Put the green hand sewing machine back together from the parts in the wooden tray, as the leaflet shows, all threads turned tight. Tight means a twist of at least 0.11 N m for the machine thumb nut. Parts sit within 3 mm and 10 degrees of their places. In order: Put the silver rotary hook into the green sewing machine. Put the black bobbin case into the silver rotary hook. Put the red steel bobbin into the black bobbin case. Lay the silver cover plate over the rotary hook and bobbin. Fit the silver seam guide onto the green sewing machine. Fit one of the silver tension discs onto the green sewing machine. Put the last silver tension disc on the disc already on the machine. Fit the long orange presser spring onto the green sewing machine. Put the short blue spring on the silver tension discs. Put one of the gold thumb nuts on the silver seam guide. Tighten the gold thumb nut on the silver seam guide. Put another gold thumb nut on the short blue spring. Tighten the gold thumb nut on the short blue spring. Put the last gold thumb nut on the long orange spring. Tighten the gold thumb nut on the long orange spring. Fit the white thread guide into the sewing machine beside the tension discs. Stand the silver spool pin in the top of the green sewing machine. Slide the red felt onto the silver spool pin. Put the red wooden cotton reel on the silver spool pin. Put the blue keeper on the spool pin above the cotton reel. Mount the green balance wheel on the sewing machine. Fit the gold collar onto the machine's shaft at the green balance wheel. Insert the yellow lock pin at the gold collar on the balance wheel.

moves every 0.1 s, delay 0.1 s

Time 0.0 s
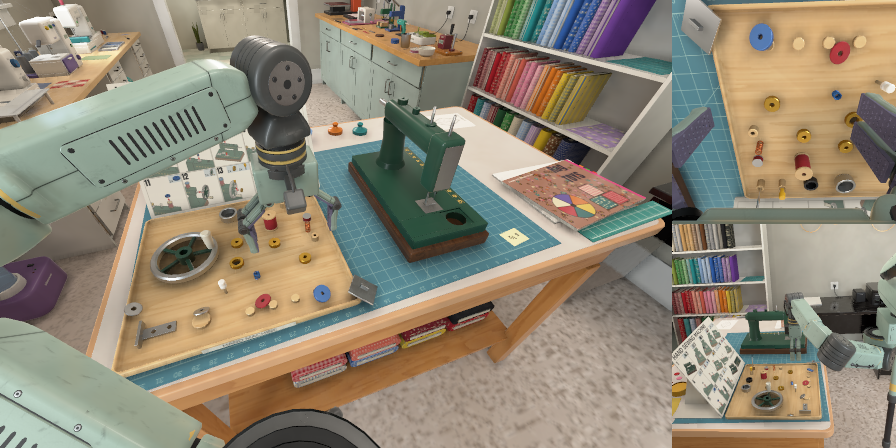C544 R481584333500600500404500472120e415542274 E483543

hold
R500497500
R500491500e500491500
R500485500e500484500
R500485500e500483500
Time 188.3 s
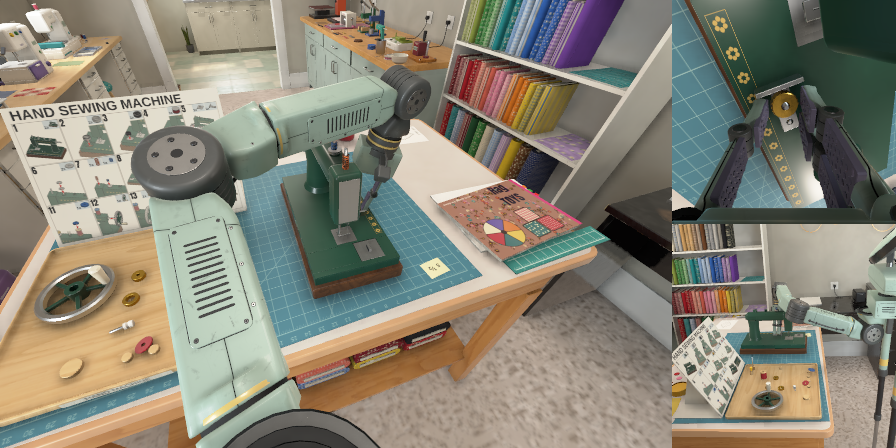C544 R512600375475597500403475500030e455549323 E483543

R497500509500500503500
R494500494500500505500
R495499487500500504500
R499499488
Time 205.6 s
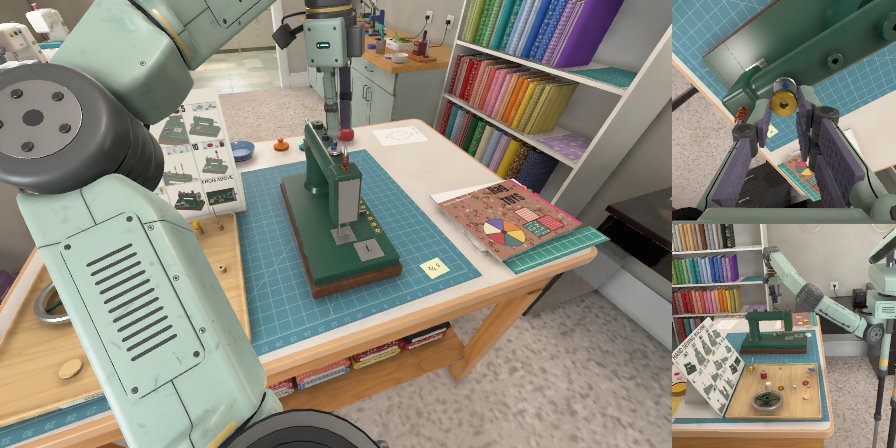C544 R501551368506600499524500597024e446529305 E483543

hold
hold
hold
R499501499
R499502499
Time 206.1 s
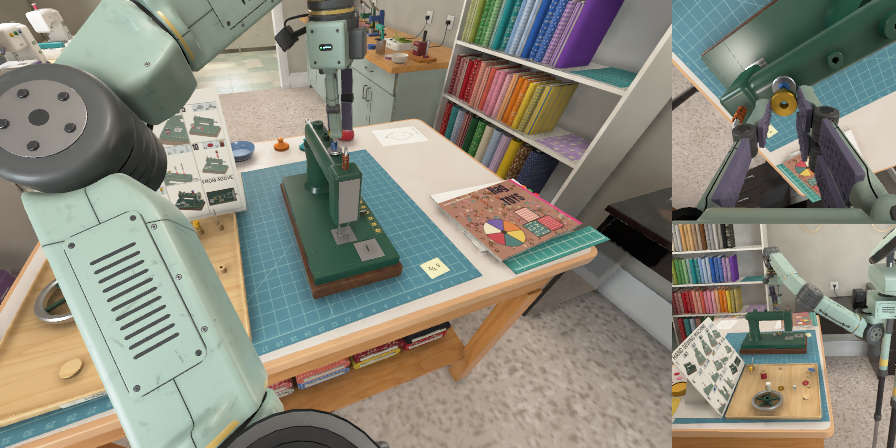C544 R500551368506600499524500597024e446529305 E483543

R500502500
R500503501
R500503500
hold
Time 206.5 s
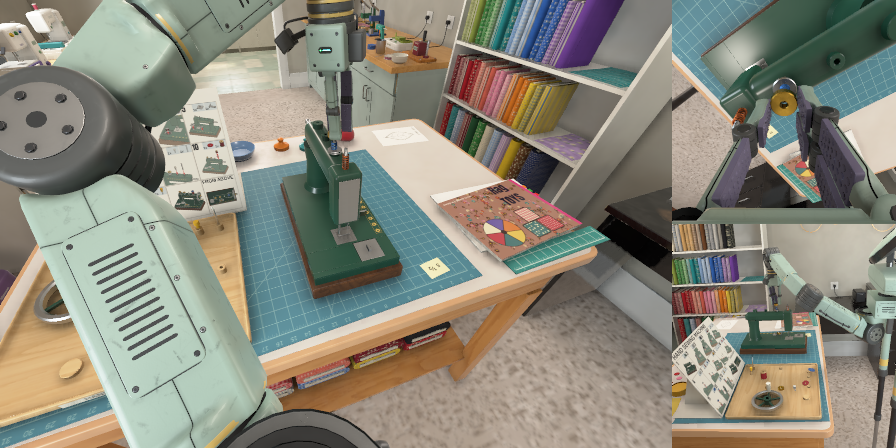C544 R500552368506600499524500597024e445529305 E483543

hold
hold
hold
hold
hold
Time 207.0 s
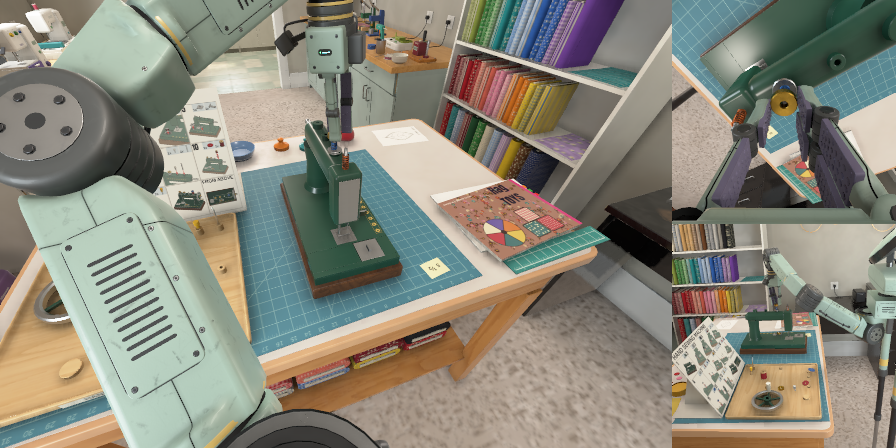C544 R500552368506600499524500597024e445529304 E483543

hold
R500502500
R500504500
R500504500
hold
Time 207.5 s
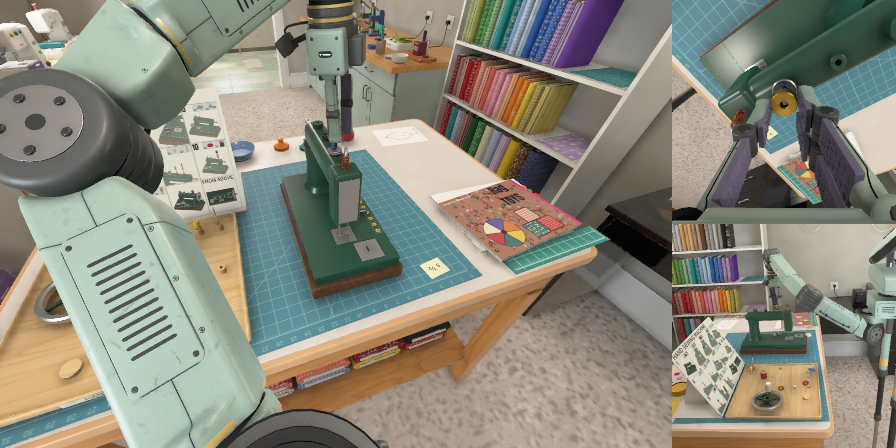C544 R500554368506600499524500597024e445530305 E483543

hold
R500500499500500499510
R500500499500500499505
hold
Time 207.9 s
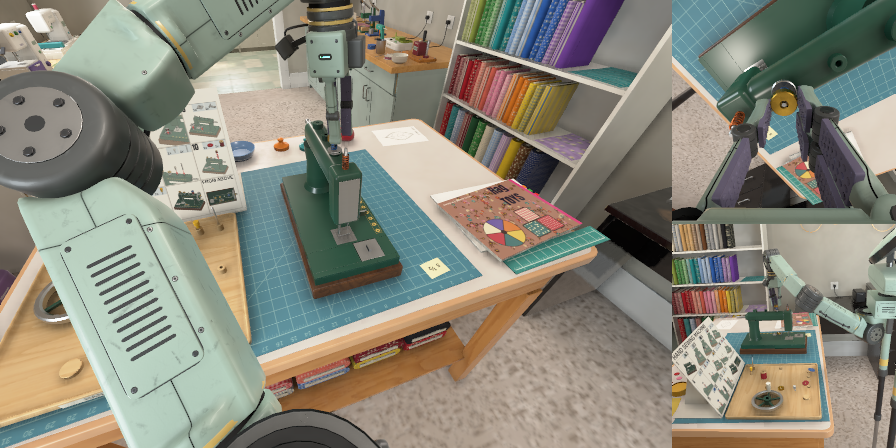C544 R500554368507600499524500597028e444530304 E483543

hold
hold
hold
hold
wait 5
